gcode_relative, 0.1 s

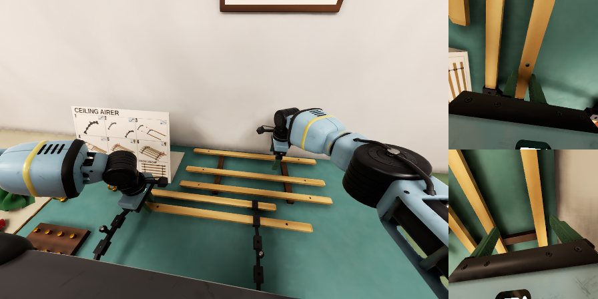R 664 -147 63, 0 1 -100, 100 0 0, 104. L 376 306 52, -1 -1 -100, -100 -1 1, 23. Base. Head 8 44. Camera 172 11 563, 71 10 -69, 14 -99 0

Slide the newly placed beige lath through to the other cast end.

T2 G91 G1 X0.6 Y2.0 Z-1.0 A0.0 B0.0 C0.0 S0.1
